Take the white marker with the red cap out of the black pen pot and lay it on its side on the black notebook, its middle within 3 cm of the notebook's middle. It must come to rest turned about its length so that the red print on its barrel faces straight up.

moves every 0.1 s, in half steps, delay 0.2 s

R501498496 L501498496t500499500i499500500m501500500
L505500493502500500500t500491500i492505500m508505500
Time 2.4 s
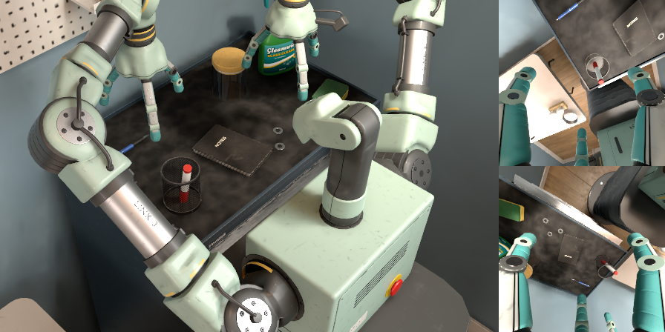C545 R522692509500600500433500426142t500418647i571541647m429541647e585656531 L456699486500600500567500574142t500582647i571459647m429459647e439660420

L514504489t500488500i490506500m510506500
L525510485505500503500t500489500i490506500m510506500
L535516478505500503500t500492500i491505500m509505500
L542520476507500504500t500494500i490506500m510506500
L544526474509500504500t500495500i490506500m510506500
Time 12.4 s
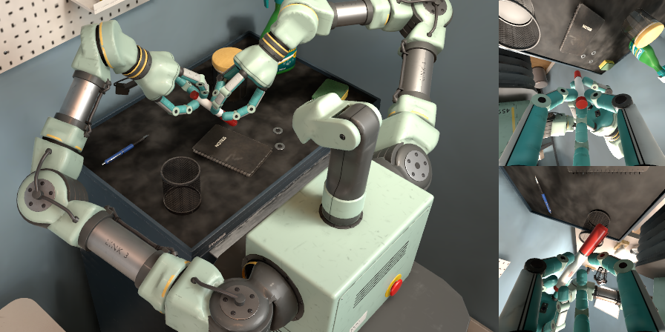C545 R489718509436569466546500411023t500478647i516509647m484509647e595685546 L478709507563571532457497590013t500513646i513492645m488492645e424705431

Ri495497500m505497500
Ri496497500m504498500
Ri495497500m504498500
Ri495497500m505497500
Ri495497499m505497500
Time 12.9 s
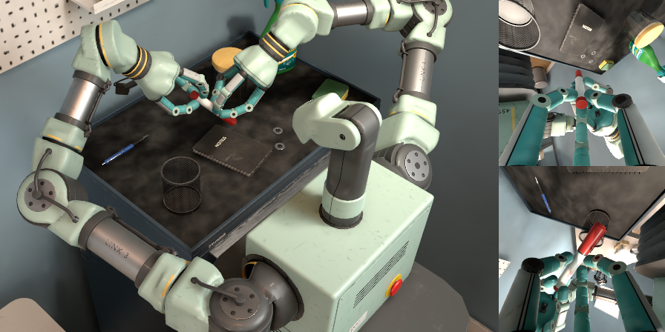C545 R490718509436569466546500411015t500476647i510506647m491505647e595685546 L477709507563571532457497590013t500513646i513492645m488492645e424705431

Rt500503499i496497497m503498498
Rt500508498i491495494m508495494
Rt500512495i487492490m513493490
Ri487492491
Rt500512495i486492491m513493491 Lt500495498i495503498m506503497
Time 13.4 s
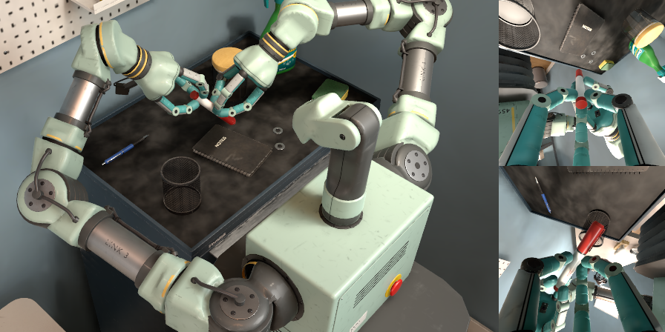C545 R490718509436569466546500411010t500476647i506504647m493504647e595685546 L477709507563571533457497590013t500513646i513492645m488492645e424705431

Lt500498499i498501499m502501499
Lt500501500i501500500m499500500
Lt500502500i502499500m498499500
Lt500503500i503498500m497498500
Lt500504500i504498500m496498500
Lt500512500i509495500m491495500
Li507496501m492496501
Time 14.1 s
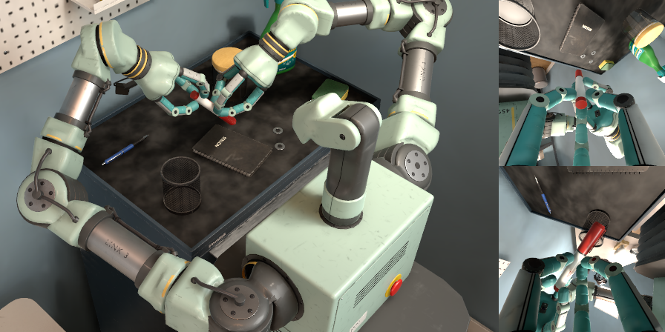C545 R490718509436569466546500411008t500478646i506503646m494503646e595685546 L477709507563571533457497590018t500516646i515490646m485491646e424705431

Li506497501
Lm497498501
L499496496m498499500
L491486492
R500498498500500498500 L480474486t500501501m499500500
R503504507502504490500 L466458477
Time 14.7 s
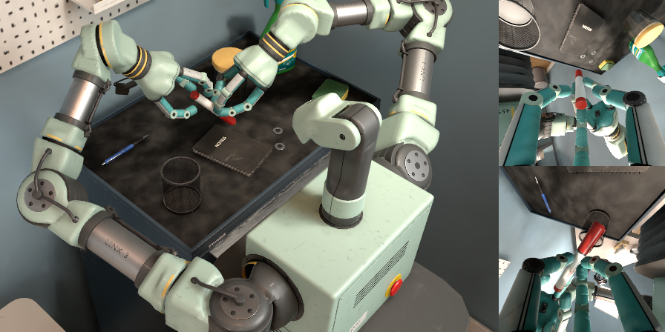C545 R490718509436569466546500411008t500478646i506503646m494503646e595685546 L477709507563571533457497590038t500527646i523486646m477486647e424705431

R507510518502510478500 L455446471
R510522531505518464500 L451442468
R511532535505522452500 L453442470
R511540539508528447500 L462452474
R511546537511530445500 L469464480
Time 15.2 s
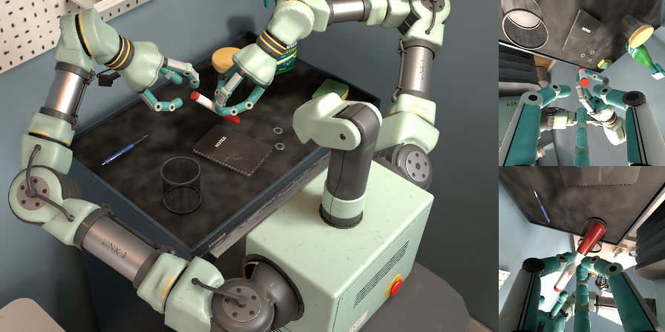C545 R491721513443576470541495409008t500478646i506503646m494503646e593682545 L470700503563571533457497590040t500528647i524486646m476486646e423698427

R509554534515532446500e421454486 L482478488
R510562531517532446500
R509576528518534449500
R509588528520534451500
R508592522518526463500
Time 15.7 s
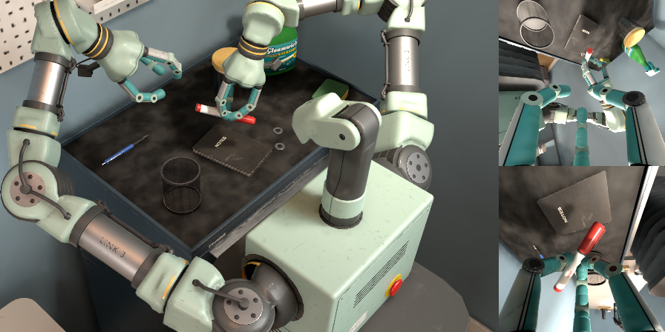C545 R494733522475596487516491402008t500478646i506503646m494503646e578671542 L463693499563571533457497590040t500528647i524486646m476486646e422692423

R507588516513518474500e430518503
R505572507
R504556503
R502530500
R502512498
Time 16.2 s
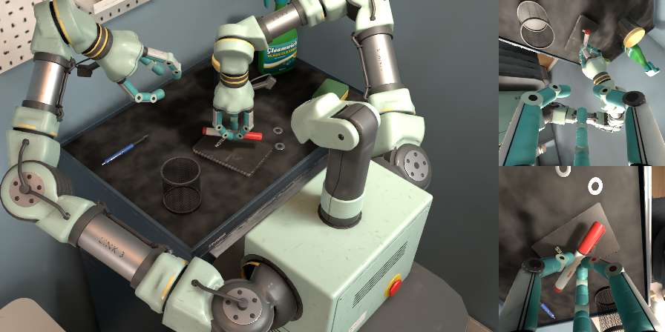C545 R496753527500600500496500400008t500478646i506503646m494503646e562670541 L463693499563571533457497590040t500528647i524486646m476486646e423692424

hold
hold
R500504498
R500512498
R500516498
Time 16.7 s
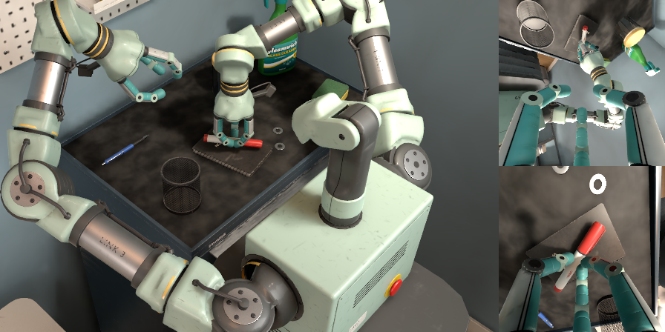C545 R496757528500600500496500400008t500478646i506503646m494503646e560672542 L463693499563571533457497590040t500528647i524486646m476486646e423692424

R501514496
R503510496
R503506496
hold
hold
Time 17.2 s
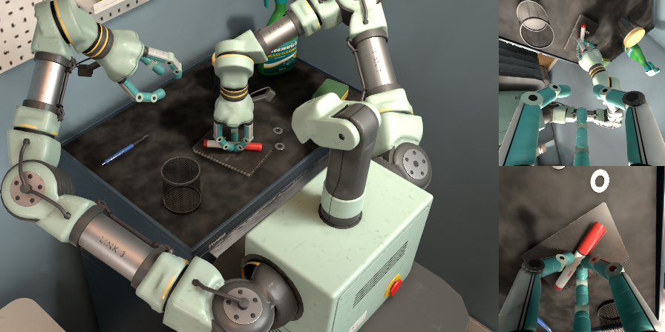C545 R496761528500600500496500400008t500478646i506503646m494503646e559674542 L463693499563571533457497590040t500528647i524486646m476486646e423692424

R500500498t500509497i490494493m510495494
Rt500501499i503502498m496502499
Rt500492500i518510500m482511501
Rt500489500i523513501m477513501 L501498496
Rt500488501i522512502m479512502
Rt500494500i512507500m488506500
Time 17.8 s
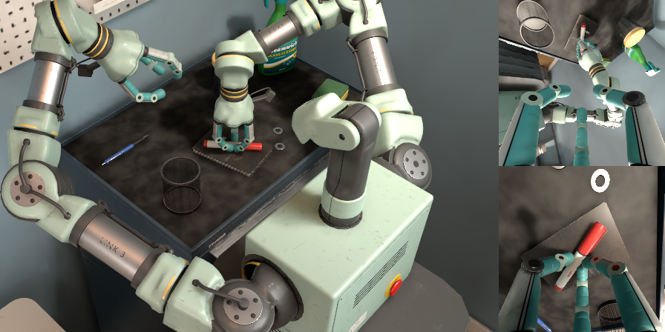C545 R496761528500600500496500400014t500476646i509506645m491506645e559674542 L463693499563571533457497590040t500528647i524486646m476486646e423692424

Ri505502500
hold
R502492498t500501500
R502484498
R500474498
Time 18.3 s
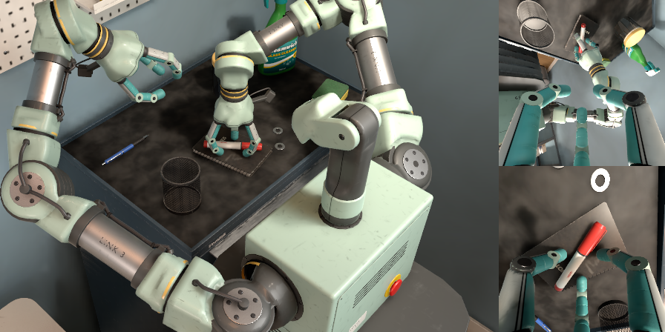C545 R496761528500600500496500400052t500465646i530517646m470517646e559674542 L463693499563571533457497590040t500528647i524486646m476486646e422692423

R501462496
R501448496
R503430495e513474486
R508420491e517470485
R515418485
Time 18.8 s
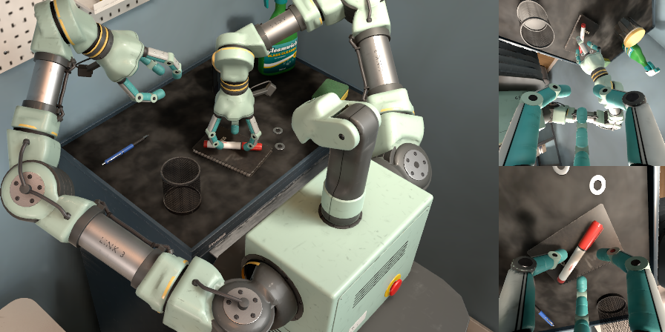C545 R496755528500600500496500400052t500466646i530517647m470517646e561671541 L463693499563571533457497590040t500528647i524486646m476486646e422692423

R522428480
R525446476
R520466482
R513484488
hold
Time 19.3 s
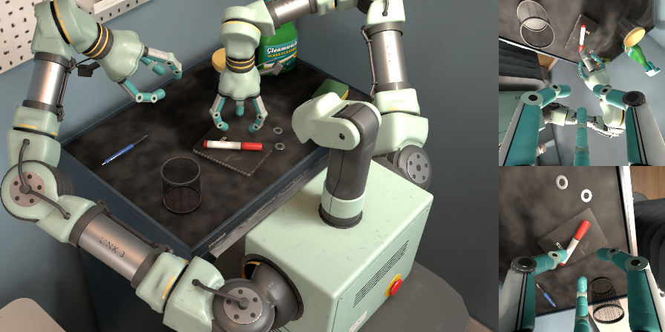C545 R500739525500600500496500400052t500466646i530517647m470517646e567663537 L463693499563571533457497590040t500528647i524486646m476486646e422692423

hold
hold
hold
hold
hold
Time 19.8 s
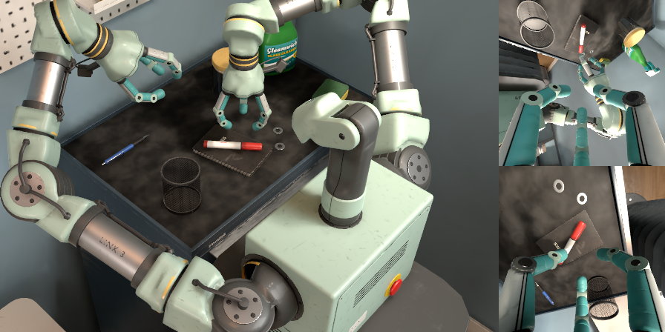C545 R501738524500600500496500400052t500466646i530517647m470517646e569662536 L463693499563571533457497590040t500528647i524486646m476486646e422692423

hold
hold
hold
hold
hold
